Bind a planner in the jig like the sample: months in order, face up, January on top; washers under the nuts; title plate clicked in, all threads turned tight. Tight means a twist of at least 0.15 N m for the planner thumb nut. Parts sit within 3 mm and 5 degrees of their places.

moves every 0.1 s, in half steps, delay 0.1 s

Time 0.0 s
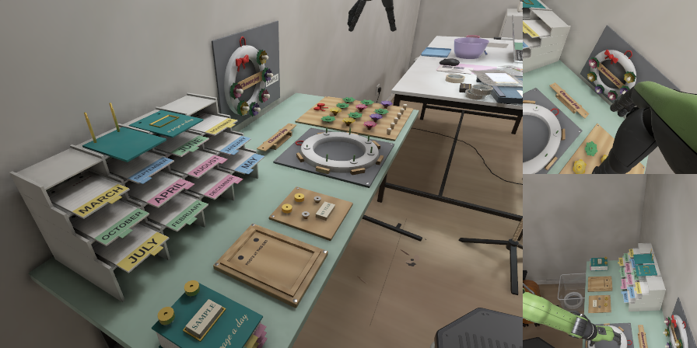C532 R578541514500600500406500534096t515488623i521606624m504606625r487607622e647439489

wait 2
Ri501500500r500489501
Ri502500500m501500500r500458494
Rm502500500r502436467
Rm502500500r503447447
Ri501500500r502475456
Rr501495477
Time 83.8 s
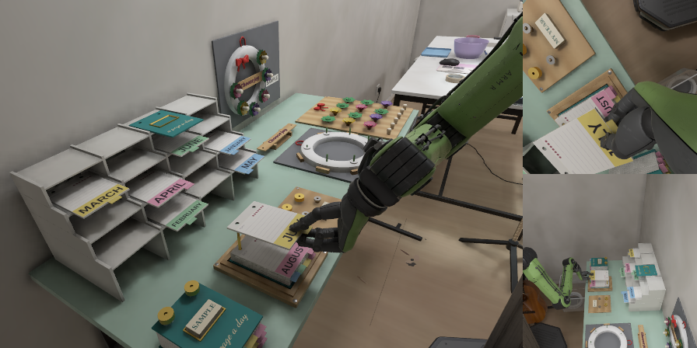C532 R512605365408534520534594499000t516542623i523554625m506553625r490543555e589579407

R500520500501500497500
R502520499499500498500
R502528499498500497500
R500532500
R500522500
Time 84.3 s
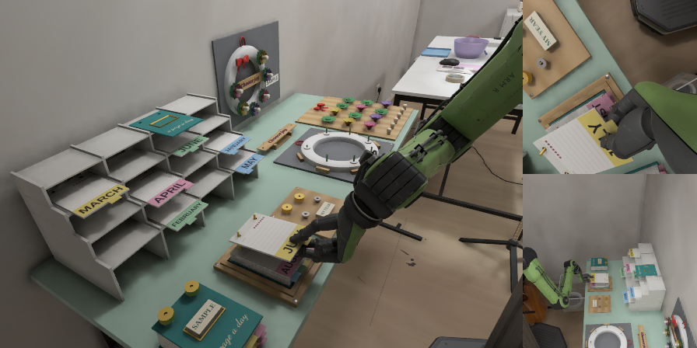C532 R512612365409536520537593498000t516542623i523554625m506553625r490543555e591580406

hold
R502502499500500500500
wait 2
R500498500
Rt502530484i497484492m498483490
Rt500501500i500499500m500499500
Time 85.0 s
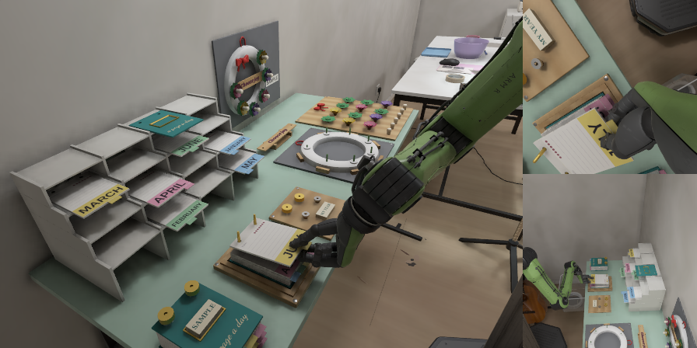C532 R512613365409537519537593498000t516542623i523554625m506553625r490543555e592580406

Rt500499500i499502500m500501500
Rt500499499i499504500m500503500
Rt500498499i500504500m500504500
Rt500492499i500508499m500508499r500499503
Rt499492501i500508500r500498506
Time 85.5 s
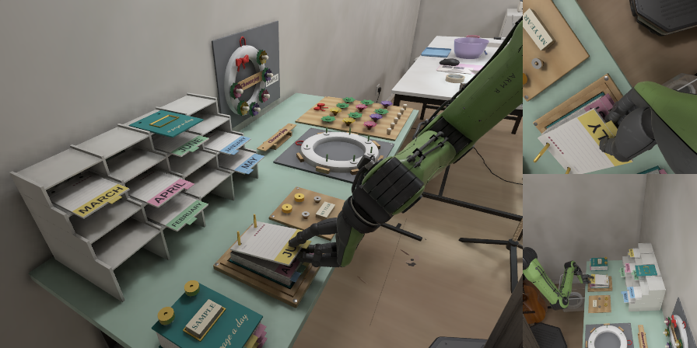C532 R512613365409537519537593498005t516538623i524558625m507557626r490543555e591580406

Rt499494501i500506500r500497507
Rt499498501i500502500m500501500r500498506
Ri500498500r500499505
R508502494499498498500i500497500
R523508487497498495500
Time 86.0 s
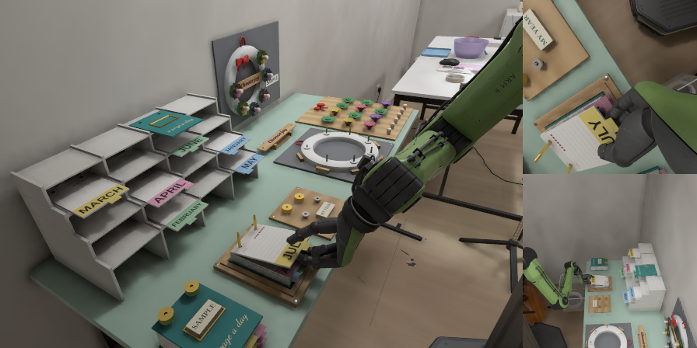C532 R512613365409537519537593498017t515531624i523564625m507562625r490540565e592580406

R534510479496498493500
R539508476494496492500
R536486478
R524446486500500500500
R488426493503504505500
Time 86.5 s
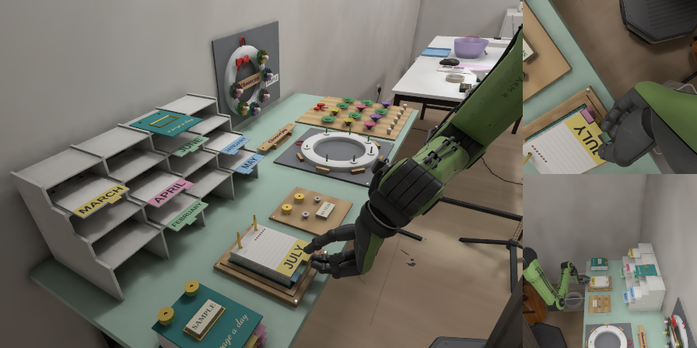C532 R521611360411542516542591496016t515531624i523562625m507562625r490540566e596582403

R438430501508506512500
R401444503511508512500
R387456501508510509500
R385460500506510508500
R385460497503512508500
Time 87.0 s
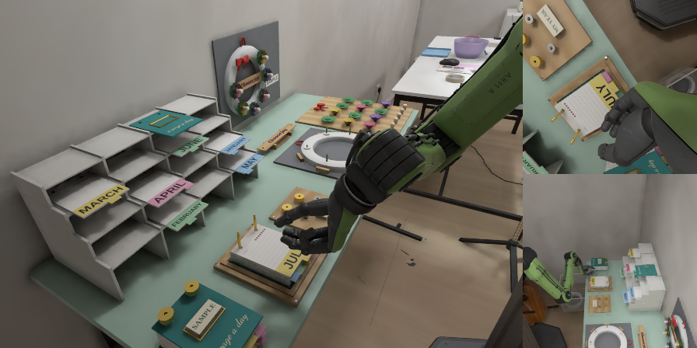C532 R496594360409532525533594499016t515531624i523562625m507562625r490540566e575578394

R385460497501512504500
R385460497499510503500
R396462499498508501500
R418470499497508502500
R450480500
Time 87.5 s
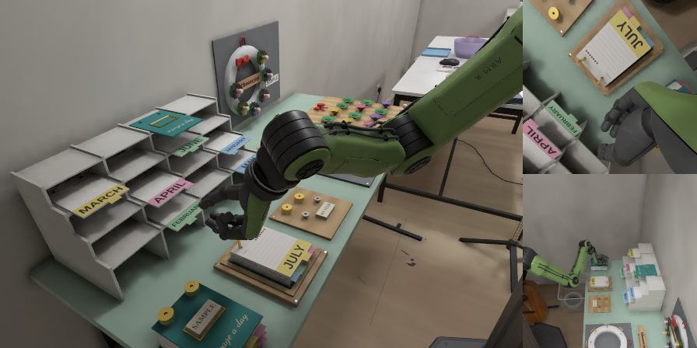C532 R470584360411531533531595496016t515531624i523562625m507562625r490540566e556568381

R480490499498502501500
hold
hold
hold
R500500500
B500500499
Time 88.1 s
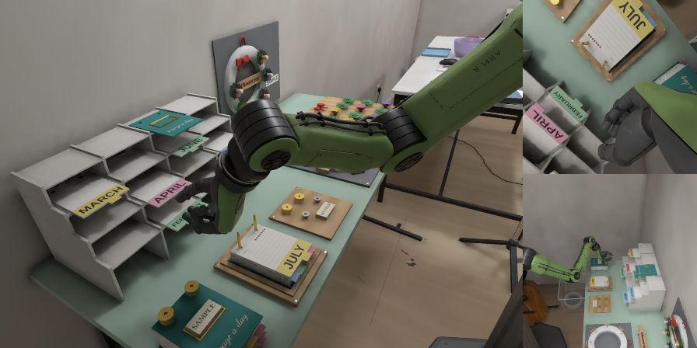C532 R465582360411531534531595494016t515531624i523562625m507562625r490540566e554566379

R500500500 B500500489
B500500472
R499500503 B500500455
R501500504 B500500444
R502500503 B500500440
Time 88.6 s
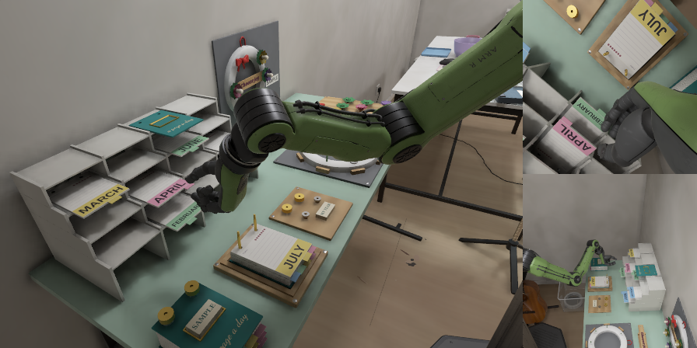C532 R468582383416531545530595490016t515531624i523562625m507562625r490540566e559566391

B500500444
B500500456
B500500472
R498500497
R498500497
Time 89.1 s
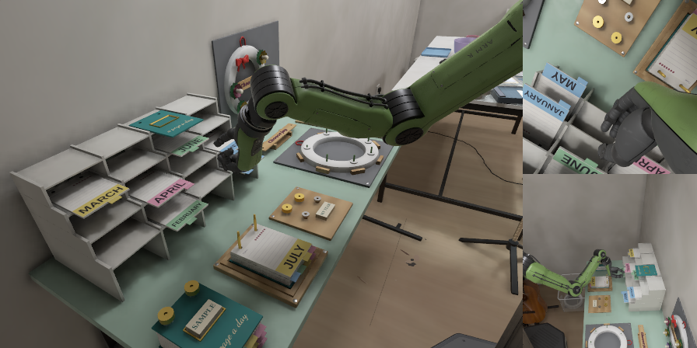C532 R474583409423531556528595486016t515531624i523562625m507562625r490540566e566566405

hold
hold
hold
R471512522
R440522540
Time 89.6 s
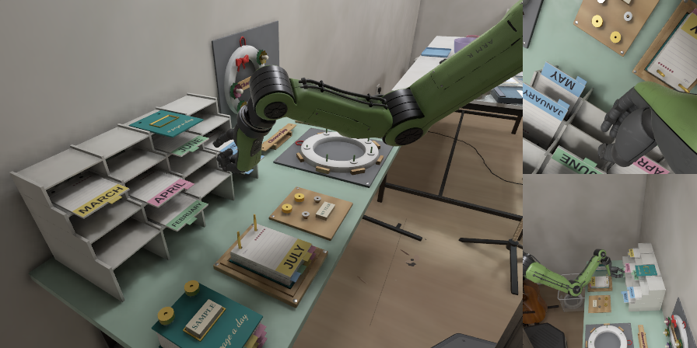C532 R472584410423531556528595486016t515531624i523562625m507562625r490540566e564565404

R432514546
R437504542
R450500533
R463498524
R480498513
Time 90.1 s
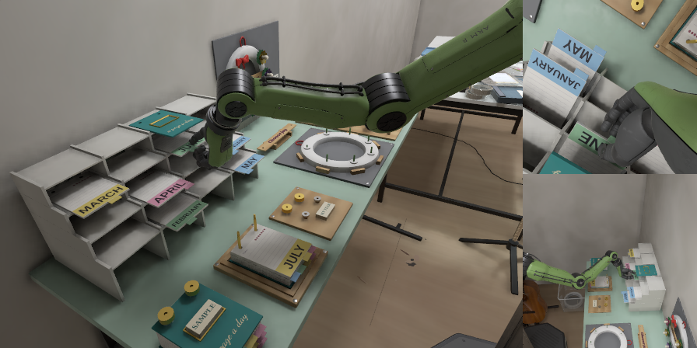C532 R456585421423531556528595486016t515531624i523562625m507562625r490540566e555556401

hold
hold
hold
R500500500t500504500i500496500m500496500
hold
Rt500504500i500495500m500496500
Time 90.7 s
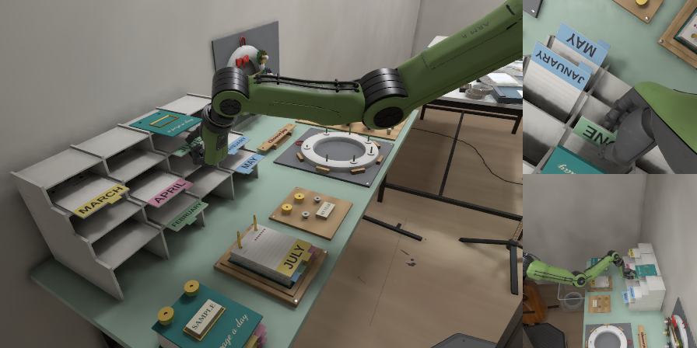C532 R456586421423531556528595486010t515534624i524559625m507559625r490540566e554555401

Rt500504500i500495500m500496500
Rt500504500i500495500m500496500
Rt500504500i500495500m500496500
Rt500504500i500495500m500495500
Rt500501500i500499500m500497500
